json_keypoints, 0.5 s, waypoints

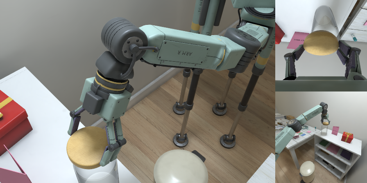R 770 -515 214, 39 -30 -87, 61 79 0, 98. Camera 1099 -408 778, -65 -1 -76, -2 100 1
{"arm": {"points": [722.5, -478.8, 318.1, 733.7, -562.0, 214.1, 805.6, -468.8, 213.9]}}

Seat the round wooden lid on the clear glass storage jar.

{"arm": {"points": [733.9, -471.9, 314.1, 748.7, -551.2, 210.1, 814.2, -465.4, 210.0]}}
